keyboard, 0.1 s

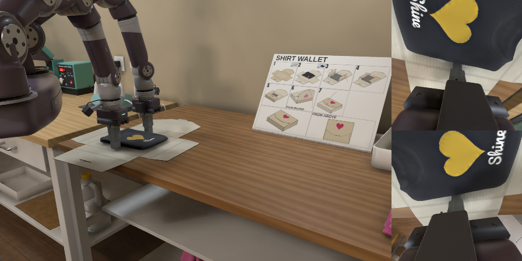R -283 379 1108, 0 100 -1, 86 0 -51, 0. L -192 380 1257, 1 100 0, -86 0 51, 0. Base. Camera 397, -1 29 96, 100 4 0

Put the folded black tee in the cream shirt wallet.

R> a4 s6 L> d4 w6
